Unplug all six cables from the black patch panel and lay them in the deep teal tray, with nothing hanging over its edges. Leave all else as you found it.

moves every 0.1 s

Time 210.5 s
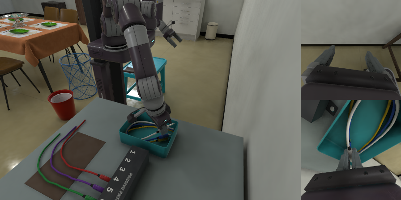C536 R514628370522596516448498585012e482527408 L560618599570561464447510416094e517514616

R500520490492490504500
R501515491493493503500
R501512494496495502500
R501512498498498500500
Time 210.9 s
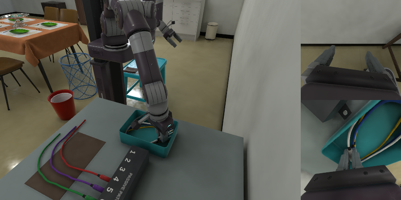C536 R514633366515598509438503579012e485531407 L560619600570561464447510416094e517514616

R500512500
R499512502501500500500
hold
hold
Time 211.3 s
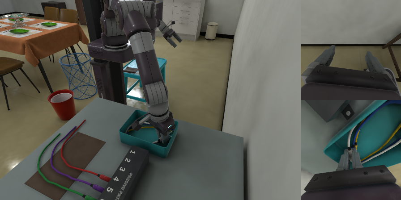C536 R514633365516598507438504578012e485531407 L560619600570561464447510416094e517514616

R500501498500500500500
hold
hold
hold
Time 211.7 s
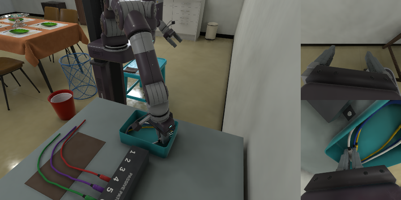C536 R514633364515599507438504578012e485530407 L560618599570561464447510416094e517514616

hold
R500500500
hold
R500500499
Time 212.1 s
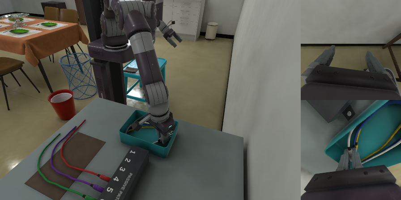C536 R514633364515599507438504578012e485530407 L560618599570561464447510416094e517514616

hold
hold
hold
hold
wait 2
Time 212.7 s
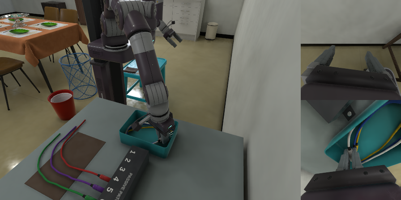C536 R514633364515599507438504578012e485530407 L560618599570561464447510416094e517514616

R500500500500500500512
hold
hold
hold
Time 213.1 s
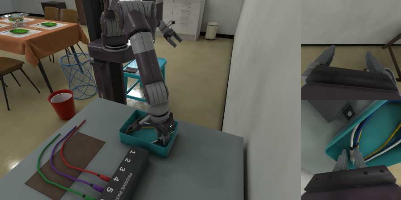C536 R514632364515599507438504578024e485530407 L560618599570561464447510416094e517514616

R498499501
R496495503500502500500
R493486501500505500500
R488472494498509500500
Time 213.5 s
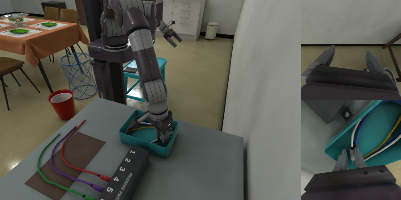C536 R513630364516599507441504580024e484528408 L560618599570561464447510416094e517514616

R483464488496513499500
R480466484496516499500
R478475483496518500500
R477482481495518500500
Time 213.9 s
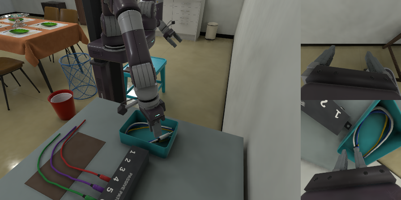C536 R505617359517598497460510591024e478517411 L560618599570561464447510416094e517514616

R476487480495518500500
R473491480495518500500
R471495480495518500500
R469497479495518500500
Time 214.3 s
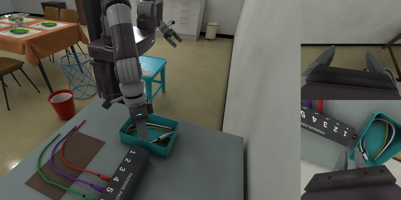C536 R494613350516598486485517597024e472514412 L560618599570561464447510416094e517514616

R468500478495518501500
R466503477495519501500
R465505476495518500500
R465508475495518500500
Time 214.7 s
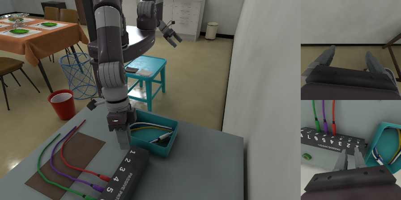C536 R480614341511596476512523597024e466516409 L560618599570561464447510416094e517514616

R467511475495517500500
R472514478495515500500
R478515481496513501500
R484513485497510501500
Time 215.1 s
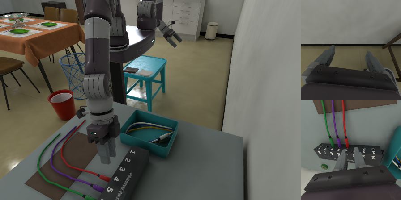C536 R468619332504595468533529590024e462522404 L560618599570561464447510416094e517514616

R490509490497506501500
R496504496
hold
hold
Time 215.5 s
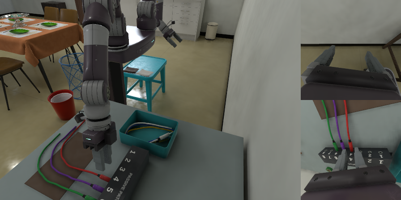C536 R465622329502594466538531587024e462525403 L560618599570561464447510416094e517514616

R500500500
R500503498
R499509496
R499516495
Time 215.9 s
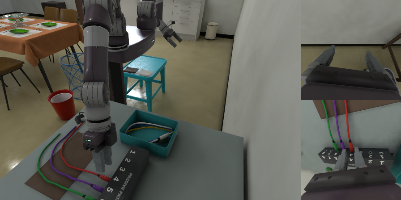C536 R465624328502594466537531587024e462527402 L560618599570561464447510416094e517514616

R500519494
R501519494
R501517493
R500515494
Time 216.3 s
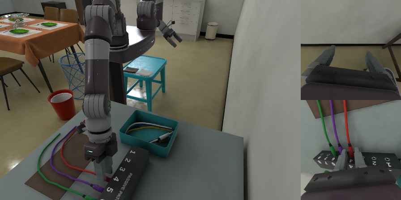C536 R465632325502594466537531588024e462534399 L560618599570561464447510416094e517514616

R500513496
R500509497
hold
hold
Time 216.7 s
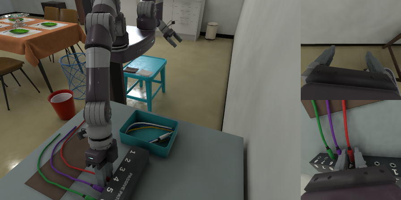C536 R465636324502594466537531588024e462538397 L560618599570561464447510416094e517514616

R500499500
hold
R500499500500500500476
R500499500
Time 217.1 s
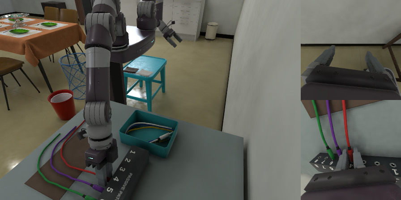C536 R465636324502594466537531587013e462538397 L560618599570561464447510416094e517514616

hold
hold
R498499501
R493499503
R487499505
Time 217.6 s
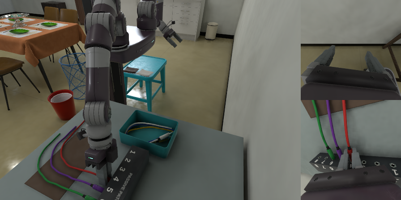C536 R465636324502594466537531587012e461538397 L560618599570562464448510416094e517514616

R482499508
R478497510
R475493511
R480483510500500500500
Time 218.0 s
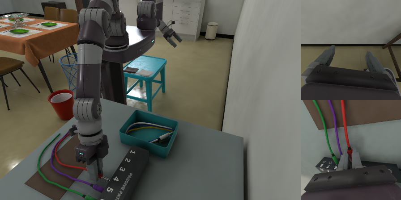C536 R456634328502594466537531587012e457535399 L559618599570561464447511416094e517514616

R488470510
R493460510
R496451509e498465518
R498447508501501500500e500466521
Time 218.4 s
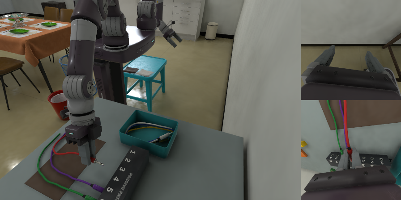C536 R453616331502594465537532587012e455522405 L560618599570561464447510416094e517514616

R501445507501502499500e501465520 Le500500499
R505445504500503498500
R510445502499504497500
R513445500498506497500
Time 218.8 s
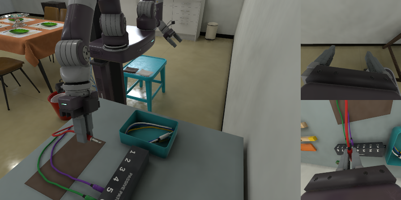C536 R456593333503593463543532584012e456508414 L560618599570561464447510416094e517514616

R515445499498507496500
R517446497498507495500
R519447495498508495500
R522448493497509495500
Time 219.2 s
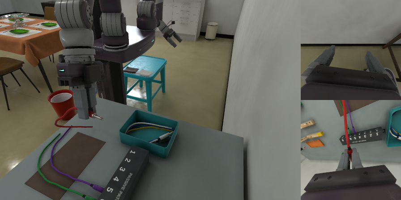C536 R463571332504591459554532578012e459498420 L560618599570561464447510416094e517514616

R526450491496510494500
R531454488495511493500
R535460485495513493500
R537468482494514492500
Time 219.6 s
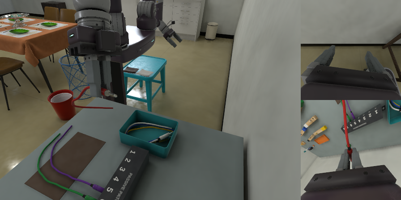C536 R474554328505588453568532566012e464493422 L560618599570561464447510416094e517514616

R536478481494513492500
R533486482495511493500
R528492484496509494500
R522496487496507495500
